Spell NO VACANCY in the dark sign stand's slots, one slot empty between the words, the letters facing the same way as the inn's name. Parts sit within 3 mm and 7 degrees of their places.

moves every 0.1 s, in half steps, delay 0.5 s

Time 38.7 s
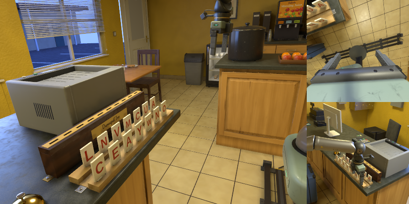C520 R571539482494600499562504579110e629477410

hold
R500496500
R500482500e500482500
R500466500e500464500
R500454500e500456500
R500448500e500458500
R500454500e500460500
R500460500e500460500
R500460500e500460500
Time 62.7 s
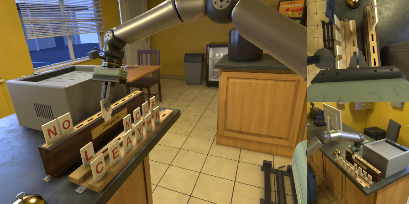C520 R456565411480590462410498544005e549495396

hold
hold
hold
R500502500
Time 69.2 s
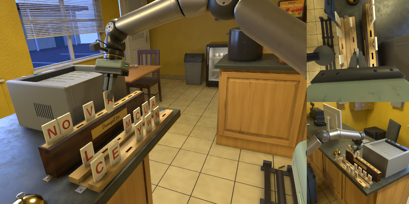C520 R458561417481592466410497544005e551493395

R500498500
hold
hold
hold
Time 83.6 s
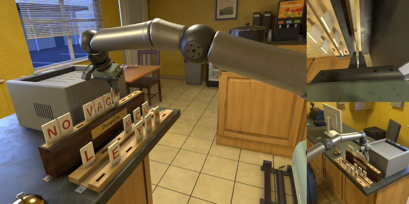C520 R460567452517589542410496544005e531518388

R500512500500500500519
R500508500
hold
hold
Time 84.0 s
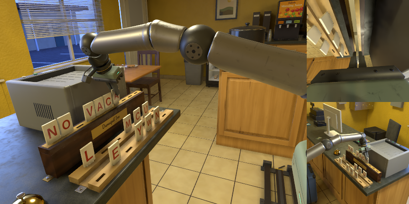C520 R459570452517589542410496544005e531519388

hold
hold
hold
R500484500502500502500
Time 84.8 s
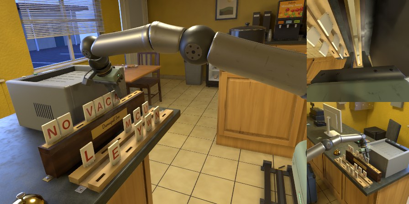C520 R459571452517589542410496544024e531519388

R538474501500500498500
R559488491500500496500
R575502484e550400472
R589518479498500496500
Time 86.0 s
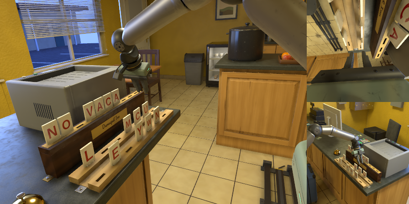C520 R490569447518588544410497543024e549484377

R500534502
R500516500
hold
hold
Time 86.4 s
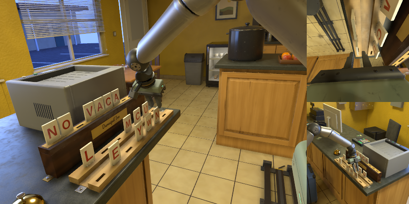C520 R500584445520588543410499544024e550483375

hold
R500500500500500500476
hold
hold
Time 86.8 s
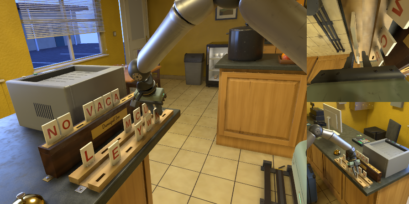C520 R500591446520588543410500544024e547486376

hold
R500494500
R500486500
R500470500
R498452500
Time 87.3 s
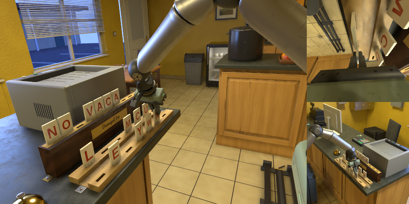C520 R500591446520588543410500544005e547486376

R490434505
R475422514
R454422524500500502500
R438426533
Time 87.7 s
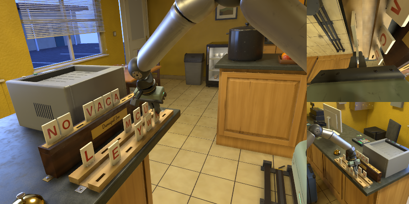C520 R500589446520588543410500544005e548486376

R425438540502500502500
R417454543
R415474543502500502500
R419494543502500504500
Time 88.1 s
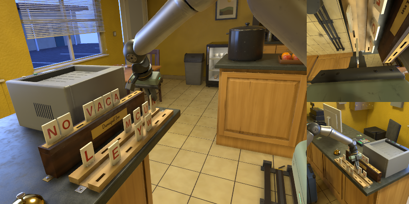C520 R496574448520588543410499544005e551482376

R431516538
R446530528
R465528517
R485514509
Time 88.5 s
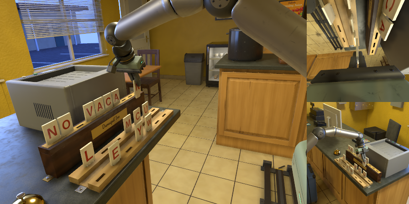C520 R480561456519588543410498544005e545491382

hold
hold
hold
R500504500
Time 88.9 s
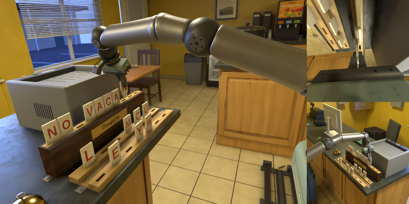C520 R466565463518588543410497544005e535514392

R500508500
R500510498
R500512498
R500512500
R500512500
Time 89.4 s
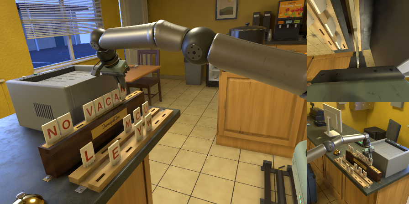C520 R465566464518588544410496544005e533520394

R500512500
R500512500
R500512500500500500519
R500508500
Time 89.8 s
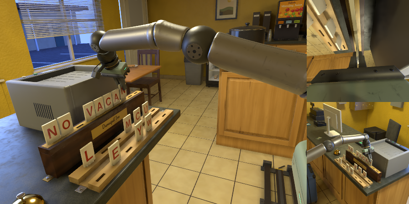C520 R465568464518588544410496544005e533519393

hold
hold
hold
hold
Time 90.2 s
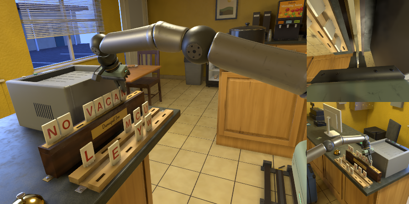C520 R465570464518588544410496544005e533519393

R500484500502500502500
R500468500502500504500
R498456498
R498456496502500502500
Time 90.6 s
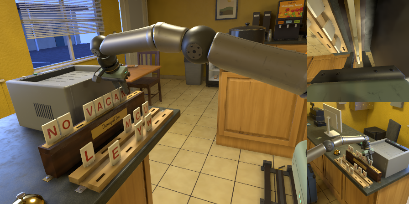C520 R465571464518588544410496544024e533519393

R509466487
R524474478500500498500
R538492469500500496500
R543516460500500494500
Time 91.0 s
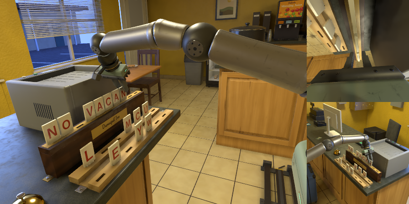C520 R465568464517588545410495544024e534517392

R546538454e527436464
R544558454500500496500
R537574457498500496500
R525584462498500496500
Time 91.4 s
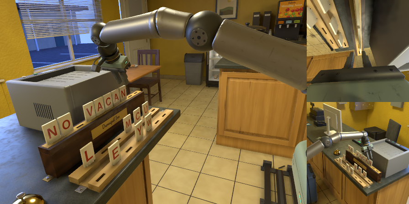C520 R467560461516588545410494544024e536509389

R512586475500500496500
R501576484
R497558492500500498500
R500536498
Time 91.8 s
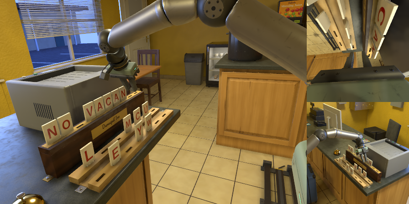C520 R477568452519587546410497544024e541495380

R500516500
R500504500
hold
hold
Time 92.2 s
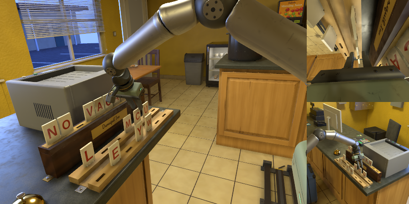C520 R480586446521587545410499543024e538497377

R500500500500500500476
hold
hold
hold
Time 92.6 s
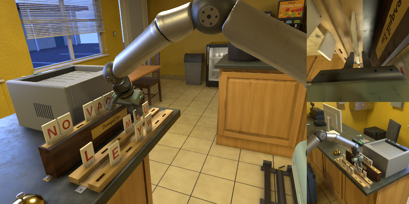C520 R480591445522587545410500543024e537500377

R500498500
R500492500
R500482500
R500462500
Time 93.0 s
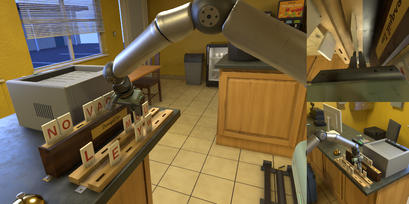C520 R480591446522587545410500543005e537500377

R498442502
R499428516
R497420536500500502500
R495422557
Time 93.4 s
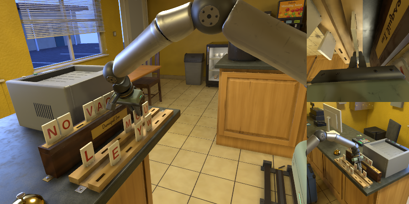C520 R480590446522587545410500543005e537499377

R491428569502500502500
R486444577502500504500
R484462578502500504500
R482486570
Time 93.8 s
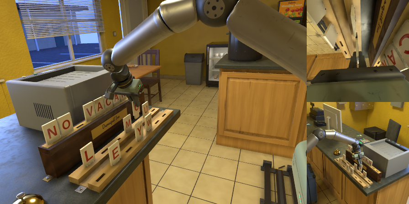C520 R480578447521587545410500543005e540495377

R479506558502500502500
R475522542502500504500
R472526526
R481520512
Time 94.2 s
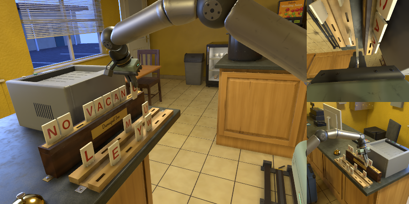C520 R478563461520587546410497543005e541498385

hold
R500498498
hold
hold
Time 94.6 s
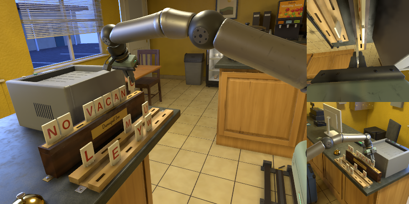C520 R474563474518587546410495544005e538512396

R500504500
R500508500
R500512500
R500510500502500500500
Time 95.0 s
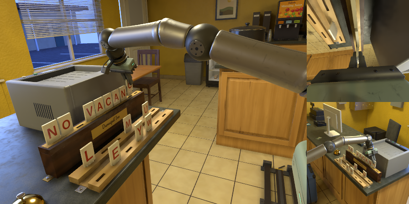C520 R471565475517587547410495544005e536518398

R500510500
R500512500
R500512500
R500510500
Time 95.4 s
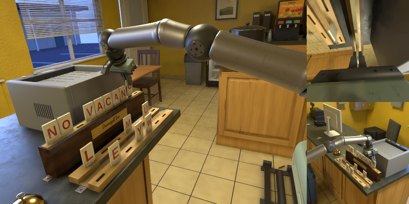C520 R471566475518587547410495543005e536519398

R500510500
R500510500500500500519
hold
hold
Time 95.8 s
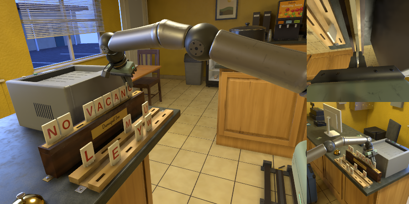C520 R471569475518586548410494543005e536518397

hold
hold
hold
R500484500
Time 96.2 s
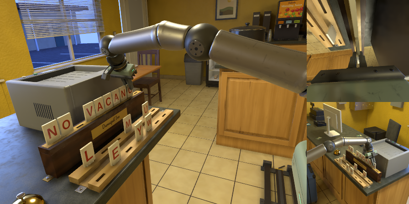C520 R471571475518586548410494543022e536518397

R500468500500500502500
R498456496500500504500
R497452490
R500456476502500500500
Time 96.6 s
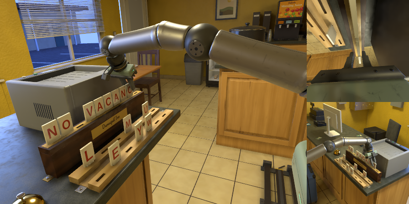C520 R471571475518586548410494543024e536518397

R509466461
R518476444502500498500
R525486432500500496500
R529498417500500496500
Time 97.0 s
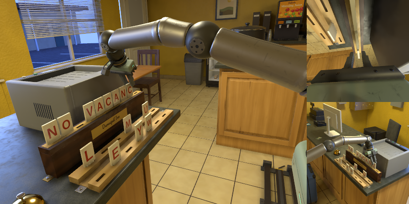C520 R471565475516586548410493543024e536516397

R535508409500500496500e531424437
R536518403500500496500e531436441
R534530403500502496500e525450442
R530540403500502496500
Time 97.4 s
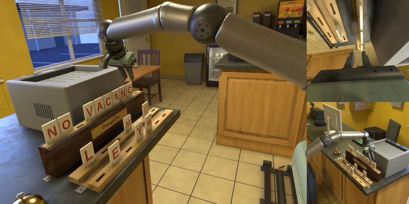C520 R472558467517586549410493543024e539504389

R529546407500500496500
R523554410500500496500
R513562415500500496500
R502572430500500496500
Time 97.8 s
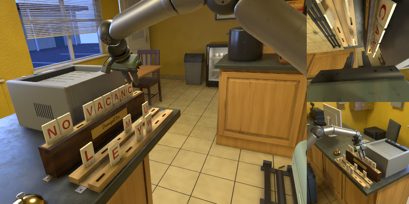C520 R480559448519585549410495543024e545488375

R496578446
R491574469500500498500
R491564487500500498500
R494548494
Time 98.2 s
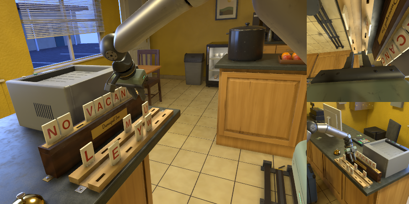C520 R486569427521584549410497543024e548482364

R498532498
R500516500
hold
R500500500
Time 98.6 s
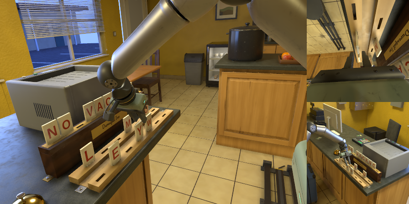C520 R486585415523584550410499543024e543487358

hold
R500500500500500500476
hold
hold
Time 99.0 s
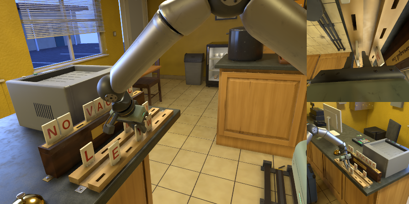C520 R485593414523584549410500543024e539491358

hold
R500498500
R500490500
R500480500
